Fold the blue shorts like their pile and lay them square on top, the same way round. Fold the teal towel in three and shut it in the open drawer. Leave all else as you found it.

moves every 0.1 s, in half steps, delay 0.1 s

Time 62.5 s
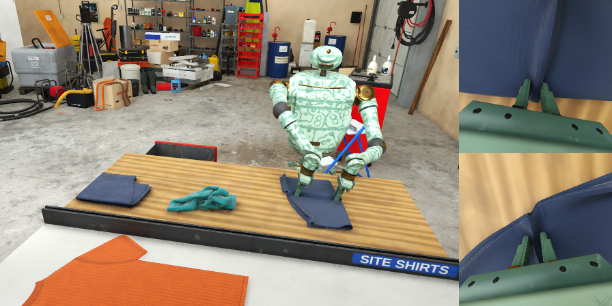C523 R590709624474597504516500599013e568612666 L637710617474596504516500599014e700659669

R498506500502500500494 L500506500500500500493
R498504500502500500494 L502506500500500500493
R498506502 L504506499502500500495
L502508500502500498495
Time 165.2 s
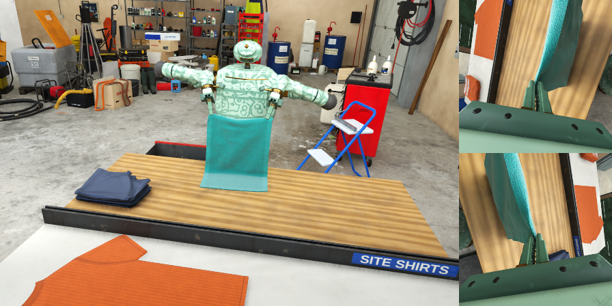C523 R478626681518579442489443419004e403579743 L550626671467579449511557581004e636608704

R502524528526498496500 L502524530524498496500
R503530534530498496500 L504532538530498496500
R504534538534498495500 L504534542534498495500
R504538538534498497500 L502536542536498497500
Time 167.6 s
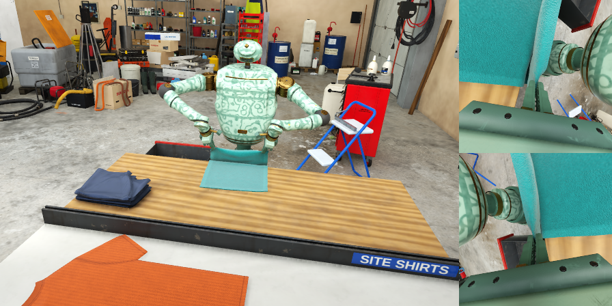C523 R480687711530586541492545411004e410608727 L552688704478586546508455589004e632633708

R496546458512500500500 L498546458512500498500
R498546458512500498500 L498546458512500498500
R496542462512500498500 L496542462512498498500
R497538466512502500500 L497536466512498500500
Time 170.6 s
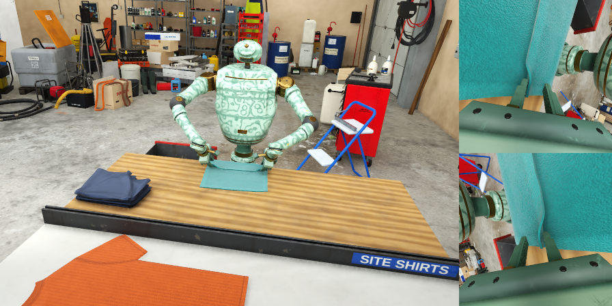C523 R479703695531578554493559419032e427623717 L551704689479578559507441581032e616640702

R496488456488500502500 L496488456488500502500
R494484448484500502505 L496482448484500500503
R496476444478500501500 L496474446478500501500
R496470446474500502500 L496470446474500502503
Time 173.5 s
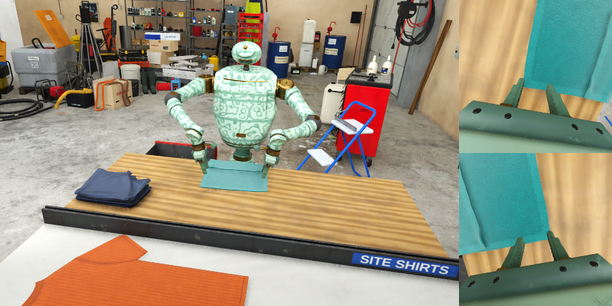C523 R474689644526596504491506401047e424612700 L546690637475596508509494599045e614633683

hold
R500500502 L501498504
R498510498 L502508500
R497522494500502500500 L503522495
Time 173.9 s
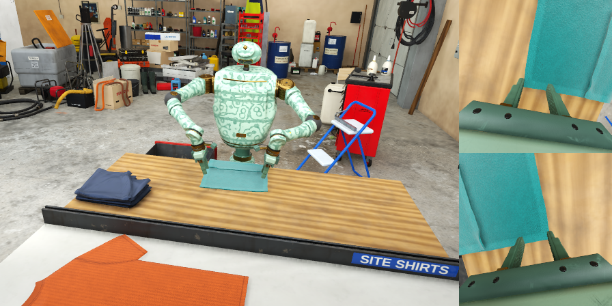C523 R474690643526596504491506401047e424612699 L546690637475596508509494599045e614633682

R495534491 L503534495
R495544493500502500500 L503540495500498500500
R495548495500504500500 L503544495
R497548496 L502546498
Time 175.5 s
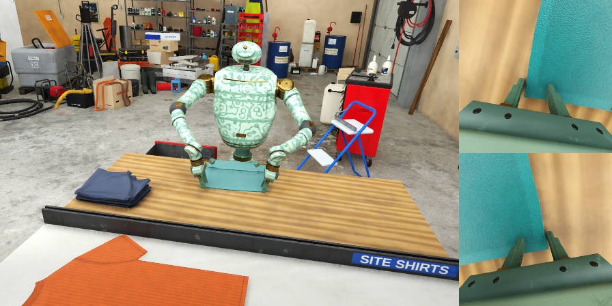C523 R473709641527596503489506401045e431626699 L547710636475596508508494599045e609642685

hold
hold
L500500498
L499500496
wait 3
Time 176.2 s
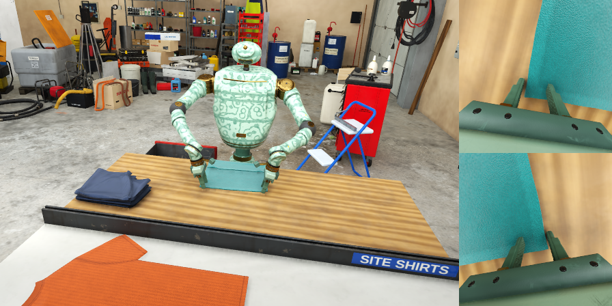C523 R473709641527596503489506401046e430626699 L547710635475596508508494599045e608642685

L500502500
R500504500500500502496 L500504500500500500496
hold
hold
hold
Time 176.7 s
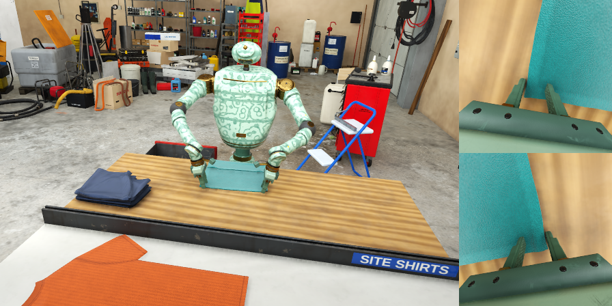C523 R473709641526597503489506401042e431626699 L547711635475596508508494599041e608642685

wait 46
R500502500500500500495 L500502500500500500495
hold
hold
hold
R500502502498500500497
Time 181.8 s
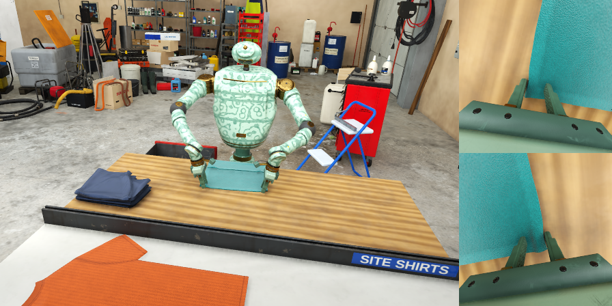C523 R473709641526597503489506401037e431626698 L547711635475596508508494599036e608642685

R500504502498500500490
hold
R500504500500500500509
R500504500500500500505 L500502500498500500495
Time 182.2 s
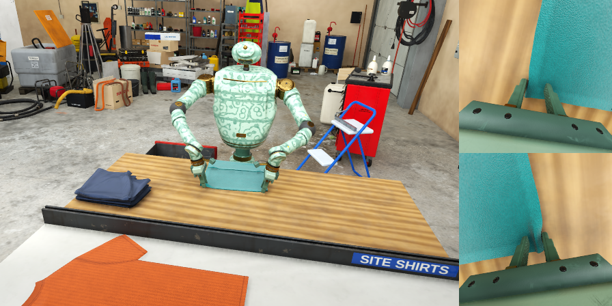C523 R473709641526597503489506401027e431626699 L547711635475596508508494599036e608642685

hold
R498502500500500500497
hold
hold
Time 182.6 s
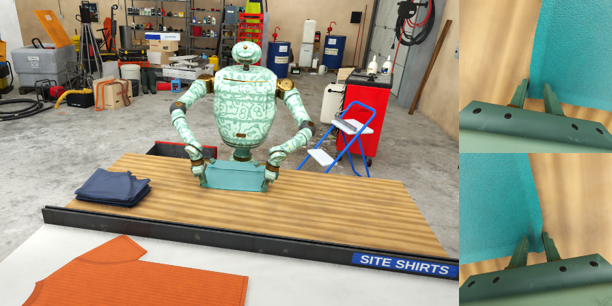C523 R473709641526596503489506401029e431626699 L547711635475596508508494599032e608642685

hold
R500504500500500500497 L500504500500500500495
hold
hold
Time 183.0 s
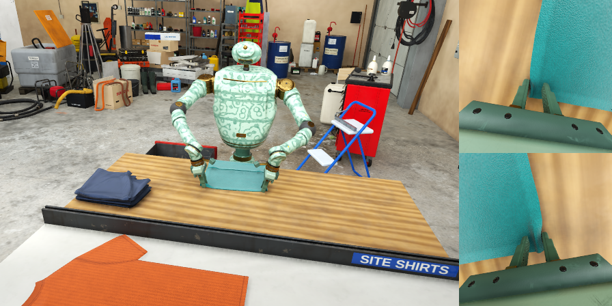C523 R473709641526596503489506401027e431626699 L547711635474596508508494599027e608642685

hold
R500504502498500500495 L500502500500500500495
hold
R498504500
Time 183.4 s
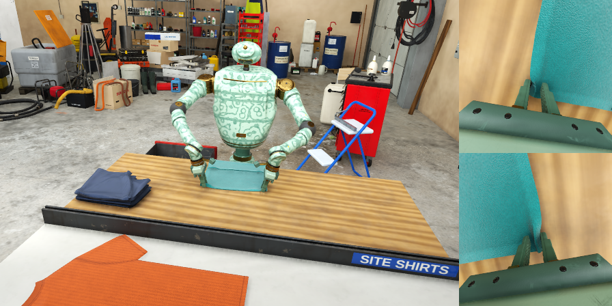C523 R473709641526596503489506401022e431626699 L547710635474596508508494599022e608642685

hold
R498504500500500500495 L500504500500500500495
hold
hold
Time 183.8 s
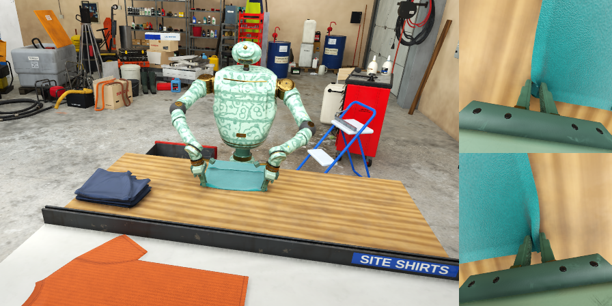C523 R473709641526596503489506401017e431626699 L547711635474596508508494599017e608642685

hold
R500504500500500500491 L500504500500500500491
R500504500500500500491 L500504500500500500491
L500504500500500500495
hold
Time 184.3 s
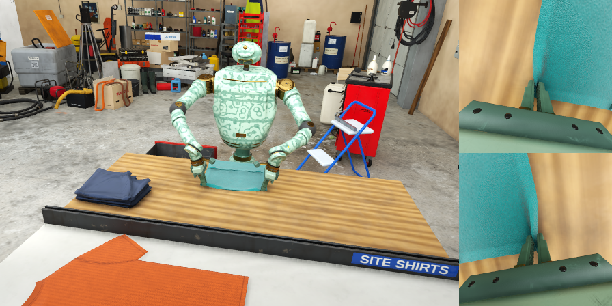C523 R473709641527596503489506401009e431626699 L547710635474596508508494599008e608642685

hold
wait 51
R498500500498502500500 L500498498496502499500
R498494500494502501500 L497492494494506499500
R496490499492504501500e482480503 L495488491492508501500
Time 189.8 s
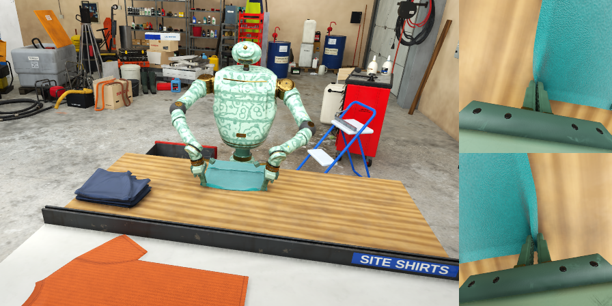C523 R473709641527596503489506401009e430626699 L547710635474596508508494599003e608642685

R496486499490504501500e482478503 L494486489490508501500
R496486499494502501495 L496488486
R497492496 L495490482498502500500
R497496492 L495494479
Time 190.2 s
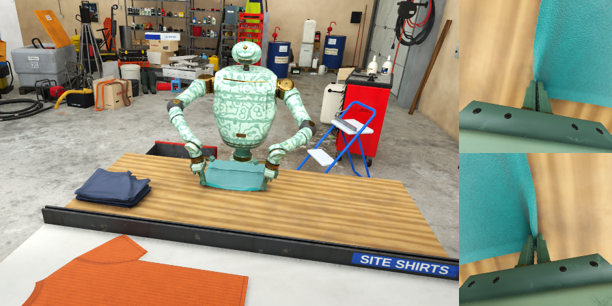C523 R472707640526597496486500401005e427622700 L546708633474597503513500599003e608642684

R497496490 L497496478
R499496492 L497496482
R499498494 L500498486
hold
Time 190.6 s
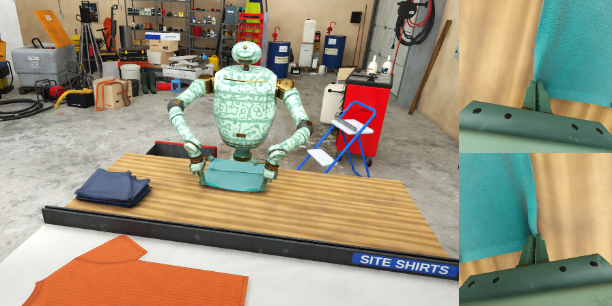C523 R472706639526597497486500401005e428622699 L545707628474597504514500599003e604641682

hold
hold
hold
hold
R501486506494500501500 L501486506494502501500
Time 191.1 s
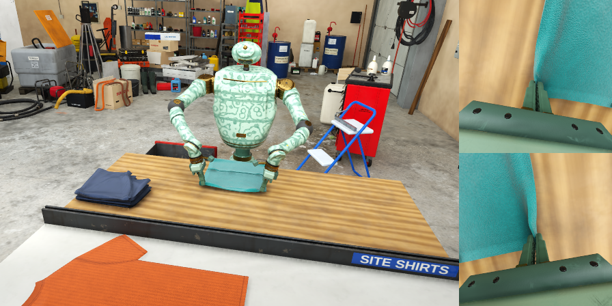C523 R471706638526597497486500401005e428623699 L545707627474597504514500599003e603640682

R502472512488500502500 L502472512488502502500
R503456520482500503500 L503456520482500503500
R504448526478500503500 L504448528478500503500
R505446532476500504500 L505446532476500504500
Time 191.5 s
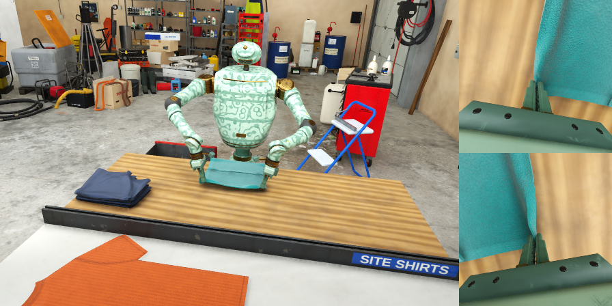C523 R472702640525596491486495401005e422618701 L545703629474596498514506599003e610639684

R505448536476500504500 L505450534476500504500
R505448536476500502500 L503450536476500504500
R506450538476498502500 L504450538476500504500
R508452539478498503500 L504452540478502503500
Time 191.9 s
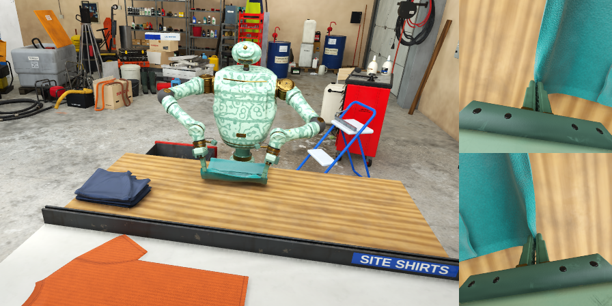C523 R473690647522594472486475404004e412609708 L547691636471593479513525596003e623637689

R508454539478500503500 L506454540478502503500
R505464534482500503500 L505464534482500503500
R504474524486500502500 L502476524488500502500
R502486512e493492507 L500488512494500501500
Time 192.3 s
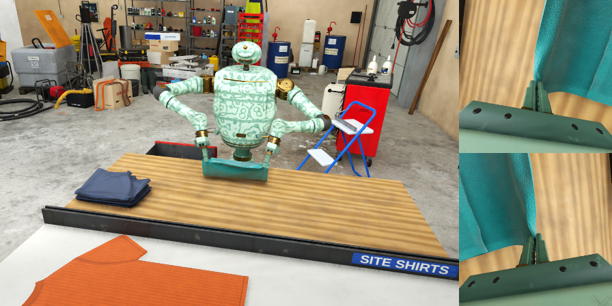C523 R474681655520589459487460409004e406606714 L548682644469588465513540591003e631635694

L501496504
hold
hold
hold
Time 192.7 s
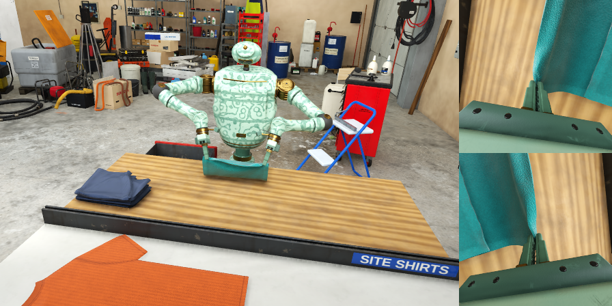C523 R474679657520588456487458410004e405605715 L548680646468587463513542590003e632635695

hold
R498500500
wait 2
R500500500498500500500
hold
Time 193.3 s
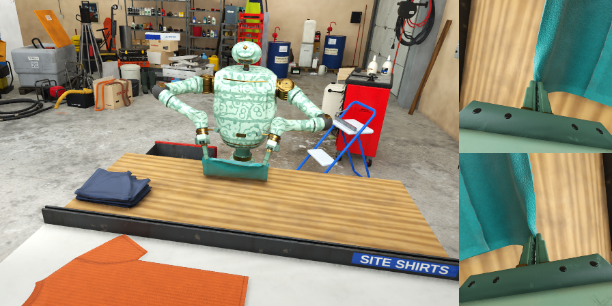C523 R474679657520588456487458410004e405605715 L548680646468588463513542590003e632635695

hold
B499500500
B490500500
B475500500
B460500500
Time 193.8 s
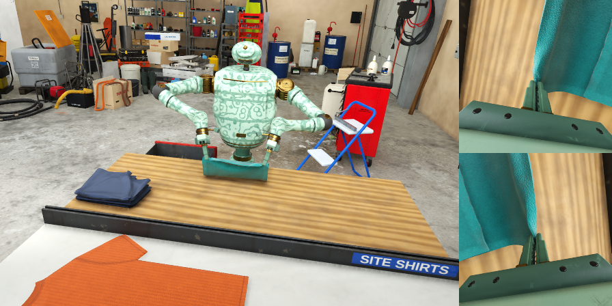C523 R474680657520588456487458410004e405605716 L548681647468588464513542590003e632635696

B449500499
B443499499
B443499499
B449500500
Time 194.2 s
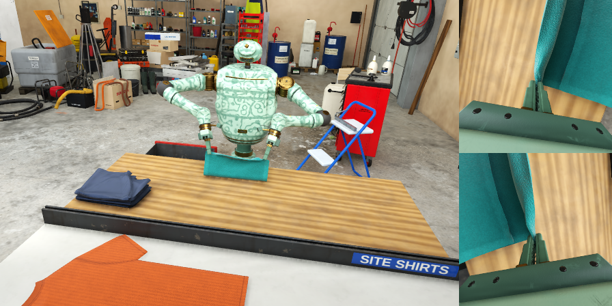C523 R476679675520587456487458410004e408605736 L550680664468588463513542590003e635635716

B459500500
B472500500
B488500500
L499502494
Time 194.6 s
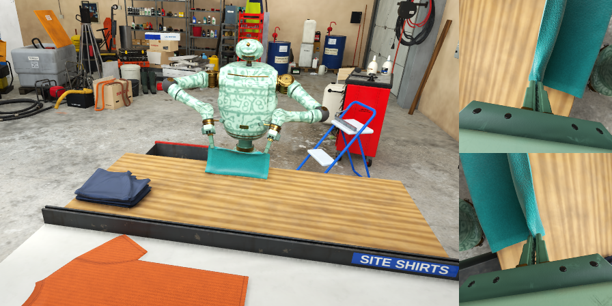C523 R480679696520587455487457411004e410605754 L553680685468587463513543590003e637635733

hold
hold
hold
hold
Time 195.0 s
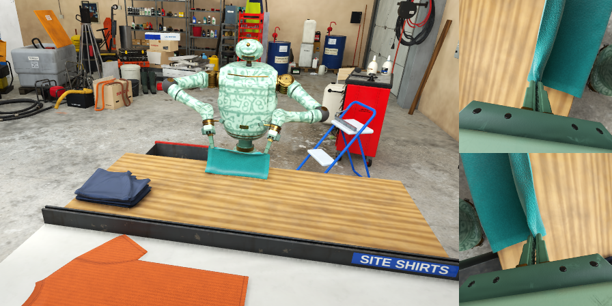C523 R479680696520588456487458410004e410605754 L553680685468588464513542590003e638635734

hold
hold
hold
hold
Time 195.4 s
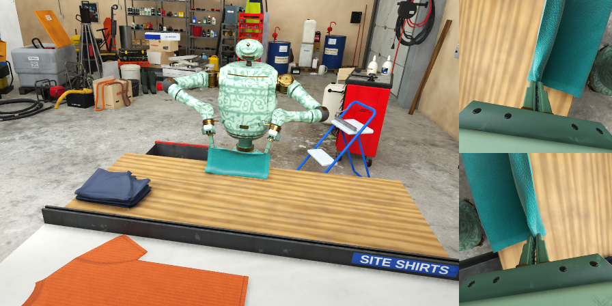C523 R479679696520587456487458410004e410605754 L553680685468588464513542590003e638635734

R501504510496500501500 L502504512496500501500
R503510522494500501500 L503510522494500501500
R505514534492500501500 L505514534490500501500
R508518537490500501500 L508520539488500500500
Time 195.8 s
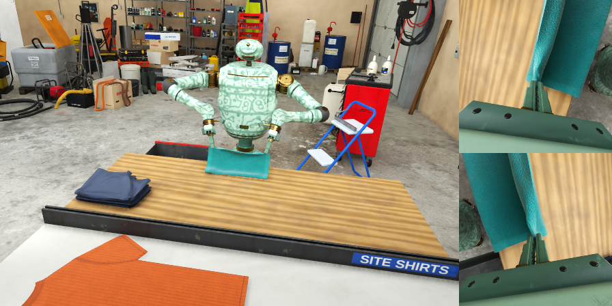C523 R480681698519587454487456411004e410607755 L554681687468587462513544589003e639635735

R508524539488500502500 L508524539488500500500
R508526537488500502500 L506526538488500502500
R505530534488500502500 L505530536488500502500
R505534534488500502500 L505534534490500501500
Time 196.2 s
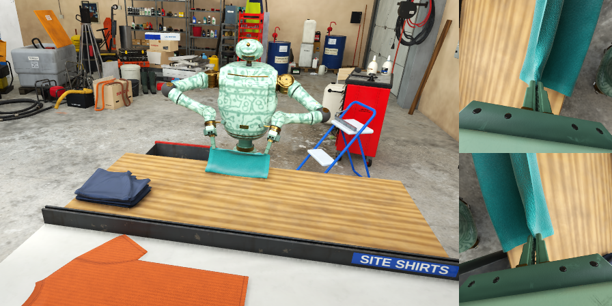C523 R481685705518584449488450414004e408613758 L555685694468584456512550586003e642639742

R507536531488500502500 L506536529490500501500
R506538529488500502500 L506538527488500502500
R506538527490500500500 L506540527490500501500
R504536528492500499500 L504538528492500501500
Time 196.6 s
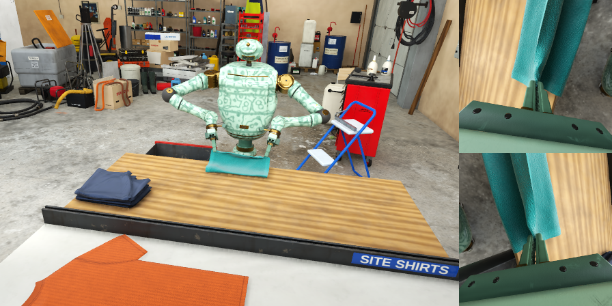C523 R482693712517579441489442419004e408622761 L556694702466579448511558581003e645643748

R501530522494500501500 L503530522494500501500
R502520516494500501500 L502522516496500501500
R501510508 L501512508
hold
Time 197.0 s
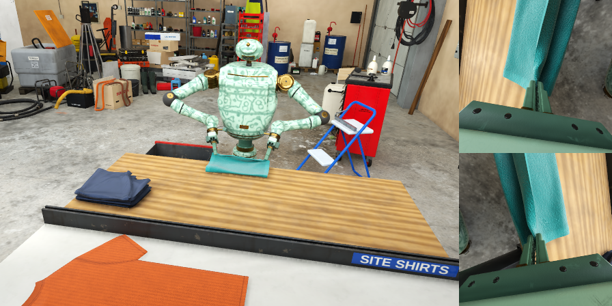C523 R483700717517576438488439422004e409629764 L557700706466576445511561578003e645646753

hold
hold
hold
R500498502500500500526 L500498502498500500527
R501498504 L501496504
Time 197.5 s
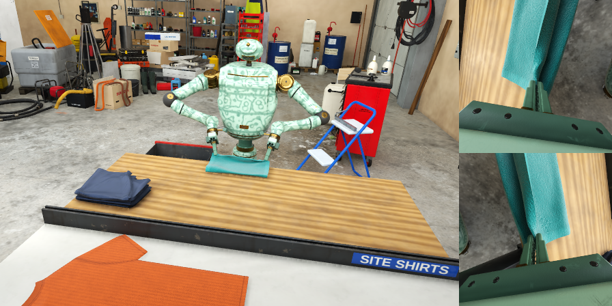C523 R483700717517576437488438422010e409630764 L557701706466576445511561578003e645646753

Re501494494
hold
hold
hold
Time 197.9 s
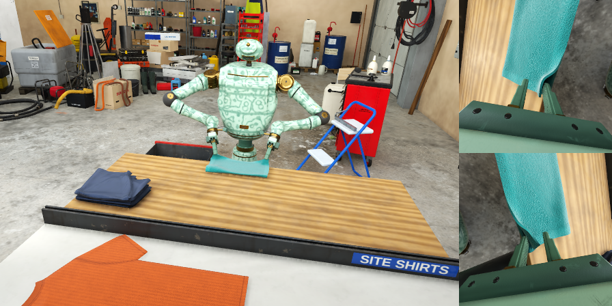C523 R483700717517576437488438422030e409629764 L557701707466576445511562578030e646646754

hold
hold
hold
L500500502
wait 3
B496500500
B484500500
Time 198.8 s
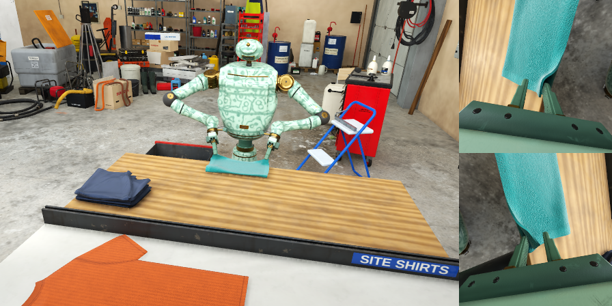C523 R483700717517576437488438422030e409629763 L557701707466576444511562578030e646646754

B468500500
B455500499
B450499499
B452499499
